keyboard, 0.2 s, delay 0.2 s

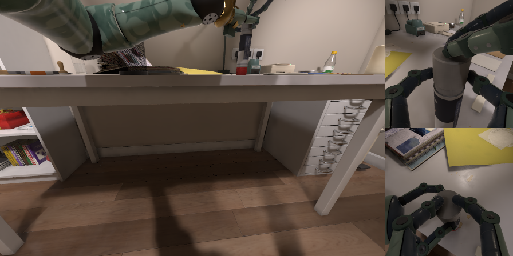R 156 -148 437, -51 56 65, 80 2 61, 7, tips 0 -10 96, 0 8 97. L 151 -117 439, 72 5 69, 70 0 -72, 27, tips 0 20 93, 0 -17 94. Head 39 23. Camera 753, 0 39 92, 100 0 0

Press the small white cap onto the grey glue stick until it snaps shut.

R> r3 z5 thumb 0 1 -1 L> r1 s1 x15
